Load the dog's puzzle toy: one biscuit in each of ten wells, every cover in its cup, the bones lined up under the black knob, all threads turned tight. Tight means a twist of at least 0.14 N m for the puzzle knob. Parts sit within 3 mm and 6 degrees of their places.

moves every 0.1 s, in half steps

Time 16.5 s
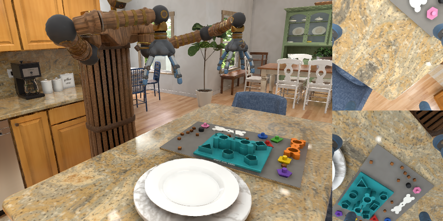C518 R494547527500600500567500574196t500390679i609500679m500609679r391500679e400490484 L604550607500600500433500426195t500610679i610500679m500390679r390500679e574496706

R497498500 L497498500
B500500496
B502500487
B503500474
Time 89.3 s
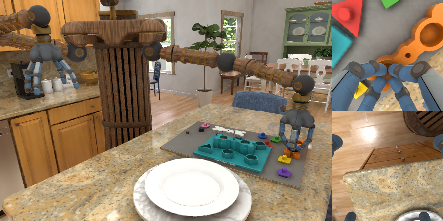C518 R373547501500600500600500493196t500390679i609500679m500609679r391500679e280490549 L641621487500600500560500580012t500515679i516500679m500484679r484500679e580534573

Lt500501500i501500500m500499500r499500500
Lt500502500i502500500m500498500r498500500
Lt500502500i502500500m500498500r498500500
Lt500503500i503500500m500497500r497500500
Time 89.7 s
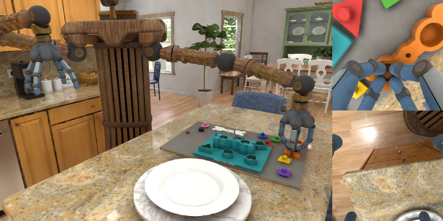C518 R373547501500600500600500493196t500390679i609500679m500609679r391500679e280490549 L641621487500600500560500580018t500518679i519500679m500481679r481500679e580534573

Lm500498500
Lr499500500
hold
L494494505t500502500i502500500m500498500r498500500
L492478505t500504500i503500500m500497500r497500500
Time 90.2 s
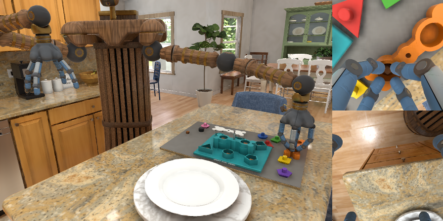C518 R373547501500600500600500493196t500390679i609500679m500609679r391500679e280490549 L641621487500600500560500580022t500521679i521500679m500479679r479500679e580533573

L490456505t500503500e499478484
L480432506e504464502
L468416507e509460511
L460410507e507456515
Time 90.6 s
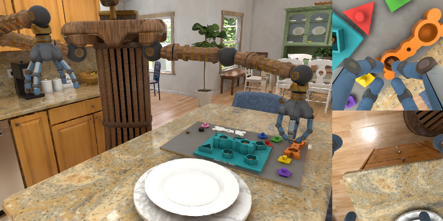C518 R373547501500600500600500493196t500390679i609500679m500609679r391500679e280490549 L637608488501600500560500580027t500524679i523500679m500477679r477500679e584525579

L458410508
L460422507
L468442507
L482468506
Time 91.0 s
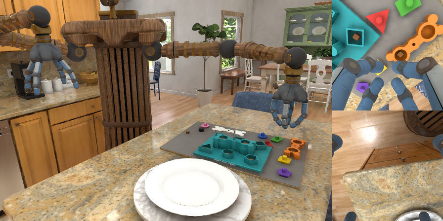C518 R373547501500600500600500493196t500390679i609500679m500609679r391500679e280490549 L630592489501600500560500580027t500524679i523500679m500476679r477500679e586517586

L492488503
hold
hold
hold
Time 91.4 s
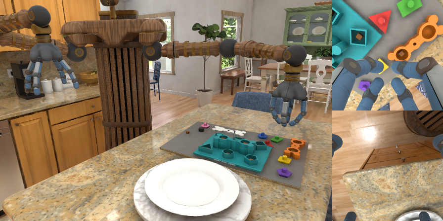C518 R373547501500600500600500493196t500390679i609500679m500609679r391500679e280490549 L629591489500600500560500580027t500524679i523500679m500476679r477500679e586516586

L494496499 B500500501
L489498491500502500500 B500500503
L483498483 B500500506
L478498478500504500500 B500500509
